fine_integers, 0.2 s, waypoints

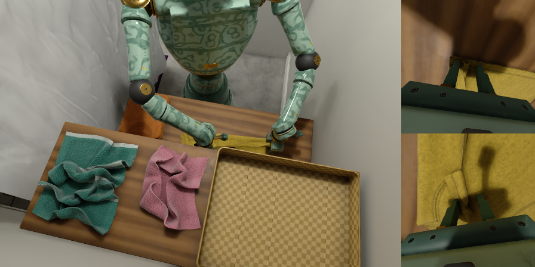R 455 -67 21, 1 0 -100, 95 32 1, 38. L 471 242 21, 0 0 -100, 97 -26 0, 34. Base. Camera 838 -103 1202, -37 2 -93, 12 99 -3
45461,-6702,2096,18312,25404,51,3825,47095,24159,2126,24873,19159,9,3422,0,0,0

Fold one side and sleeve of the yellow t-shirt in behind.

46149,-6419,2049,18330,25378,68,5023,47693,24005,2076,24868,19152,24,4421,3,-4,3
